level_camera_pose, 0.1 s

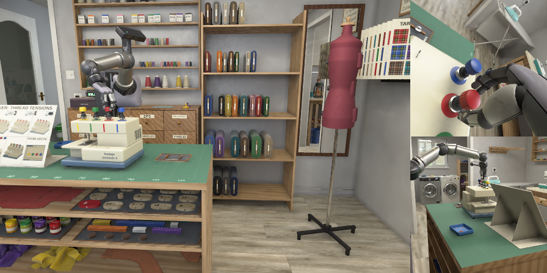R -435 126 1212, 0 100 0, 83 0 -55, 36, tips 13 15 105, 20 64 105, 5 64 106, -9 33 55. Base. Camera 388, 0 21 98, 100 0 0
R391531553500600500583500445036t500500500i500500500m500500500r500500500 B500500500

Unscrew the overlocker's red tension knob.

R391532553500600500541500409037m500501500
